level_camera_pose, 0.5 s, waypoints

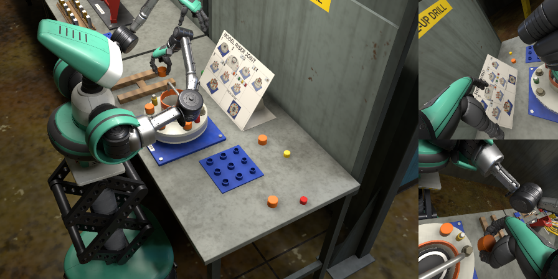R -208 1137 1585, 1 100 1, -93 1 36, 32, tips 15 24 124, 24 70 125, 7 72 125, -10 43 56, -22 42 51. L -78 1011 1743, -1 100 0, -94 -1 35, 96, tips 15 12 123, 23 -106 124, 7 -106 125, -10 -40 66, -22 -39 60. Base. Camera 2220, 0 70 72, 100 1 0
R448784646501600501407501536032t500500500i500500500m500500500r500500500l500500500 L481753686499600500406499535096t500500500i500500500m500500500r500500500l500500500 B500500500

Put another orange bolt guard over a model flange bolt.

R447805646501600501406501535017t501516496i499494499m499491497 Lt501500500
